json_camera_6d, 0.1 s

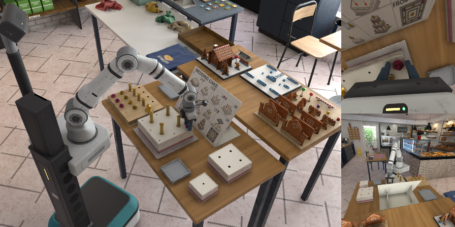R 97 67 1785, 0 75 66, 32 62 -72, 44. Base. Camera 1330, 1 -75 -66
{"arm": {"position": [0.097, 0.067, 1.785], "rotation": [0.949, -0.209, 0.236, 0.316, 0.622, -0.716], "gripper": 0.044}, "base": [0.000, 0.000, 0.000]}

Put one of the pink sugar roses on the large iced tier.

{"arm": {"position": [0.097, 0.051, 1.771], "rotation": [0.949, -0.210, 0.236, 0.315, 0.622, -0.717], "gripper": 0.044}, "base": [0.000, 0.000, 0.000]}
